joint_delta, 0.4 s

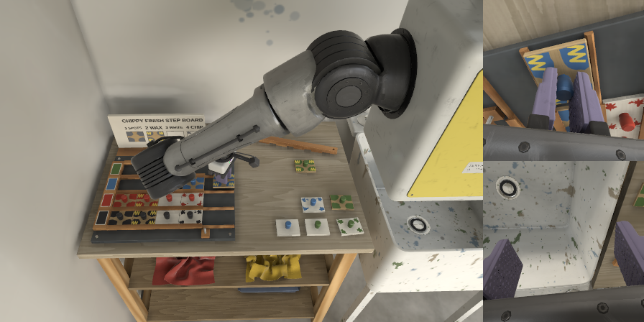R joints -18 23 -20 140 23 -109 22, 221 -185 1028, -2 14 -99, -24 96 13, 94. L joints -3 56 -35 96 47 -63 91, 316 432 875, 0 0 -100, -91 42 0, 16. Torso joints 582. Base. Camera -408 394 1743, 67 -2 -74, -2 -100 0

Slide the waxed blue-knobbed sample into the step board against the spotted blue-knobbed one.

R500500500501500499500500 L507494490478501514490484 B500500500
